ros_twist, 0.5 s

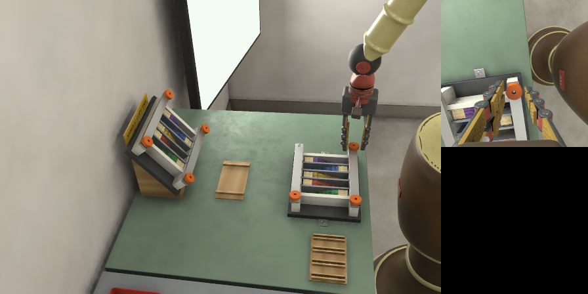R 344 -33 86, 0 0 -100, -100 9 0, 37. Base. Camera 451 1081 1022, 20 -73 -65, -98 -19 -8

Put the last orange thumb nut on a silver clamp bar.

twist: {linear: {x: 0.165, y: -0.037, z: 0.039}, angular: {x: -0.15, y: -0.01, z: 0.88}}
gripper: {position: 0.045}
cmd_vel: {linear: {x: 0.000, y: 0.000}, angular: {z: 0.000}}
